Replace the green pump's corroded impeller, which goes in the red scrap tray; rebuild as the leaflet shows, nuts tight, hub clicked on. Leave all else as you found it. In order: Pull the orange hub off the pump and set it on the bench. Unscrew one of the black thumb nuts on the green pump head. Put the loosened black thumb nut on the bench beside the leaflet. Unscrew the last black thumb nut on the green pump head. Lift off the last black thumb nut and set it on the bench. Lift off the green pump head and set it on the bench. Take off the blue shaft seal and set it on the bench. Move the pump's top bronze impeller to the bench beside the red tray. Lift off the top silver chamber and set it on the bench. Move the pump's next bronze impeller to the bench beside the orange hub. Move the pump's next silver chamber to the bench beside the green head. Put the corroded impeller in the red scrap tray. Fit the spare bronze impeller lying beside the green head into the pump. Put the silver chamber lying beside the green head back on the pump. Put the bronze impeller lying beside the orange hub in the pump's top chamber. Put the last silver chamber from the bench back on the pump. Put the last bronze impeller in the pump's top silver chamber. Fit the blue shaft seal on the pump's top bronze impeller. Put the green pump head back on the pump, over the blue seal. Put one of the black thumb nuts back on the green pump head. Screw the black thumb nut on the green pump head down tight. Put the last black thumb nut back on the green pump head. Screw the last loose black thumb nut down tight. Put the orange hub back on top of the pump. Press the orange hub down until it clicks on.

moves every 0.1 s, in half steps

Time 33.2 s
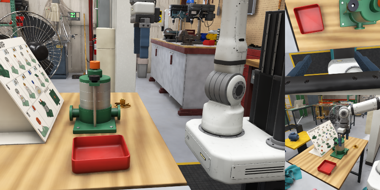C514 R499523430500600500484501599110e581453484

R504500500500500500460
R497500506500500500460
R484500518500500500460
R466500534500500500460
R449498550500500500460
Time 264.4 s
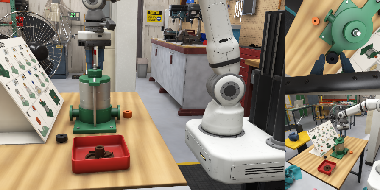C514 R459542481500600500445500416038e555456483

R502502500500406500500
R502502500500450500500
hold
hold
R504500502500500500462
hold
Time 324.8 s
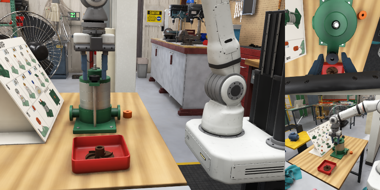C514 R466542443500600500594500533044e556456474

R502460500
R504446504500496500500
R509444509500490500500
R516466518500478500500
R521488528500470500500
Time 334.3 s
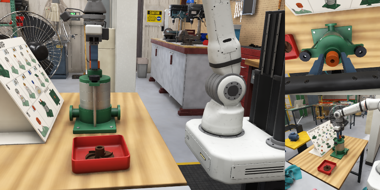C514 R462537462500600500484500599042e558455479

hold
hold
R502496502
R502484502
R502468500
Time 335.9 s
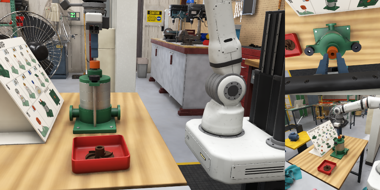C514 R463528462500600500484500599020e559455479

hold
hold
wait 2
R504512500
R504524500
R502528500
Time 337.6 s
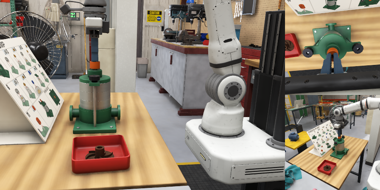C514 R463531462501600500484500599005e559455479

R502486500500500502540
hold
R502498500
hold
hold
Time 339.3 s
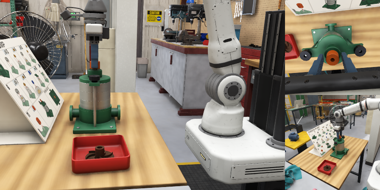C514 R463536462500600500484500599045e558455479

R502500500500500500460
hold
R502502502500500500465
hold
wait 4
R504498500
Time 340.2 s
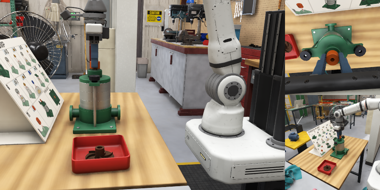C514 R463536462500600500484500599031e558455479

R504494500
hold
hold
R502496500
R502500500500500500515
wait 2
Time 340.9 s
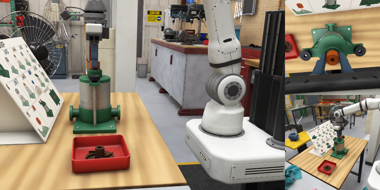C514 R462536462500600500484500599038e558455479

hold
R504498502
R504480502
R504458502
R514432502
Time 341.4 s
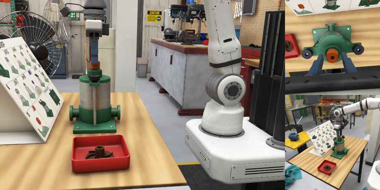C514 R463532462500600500484500599046e559455479

R531420504500500500540
R559422509500500500540
R582436513500500500540
R580452511500500500540
R559468509500500500540
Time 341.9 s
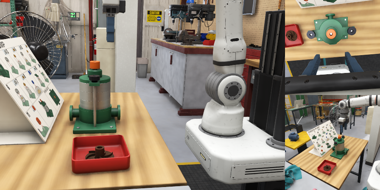C514 R475516464500600500484500599063e574453482

R531484504500500500540
R514496502500500498534
hold
R500502500500500500500
hold
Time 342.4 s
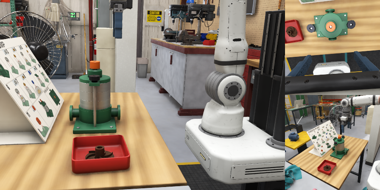C514 R480513465500600500484500599110e578453482

hold
hold
hold
hold
hold
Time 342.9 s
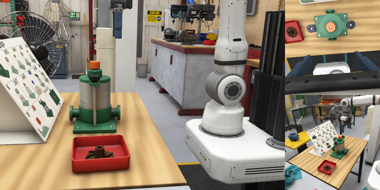C514 R480513464500600500484500599110e578453482

hold
hold
hold
hold
hold
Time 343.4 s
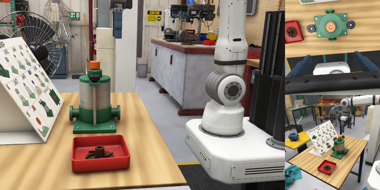C514 R480513464500600500484500599110e578453482

done
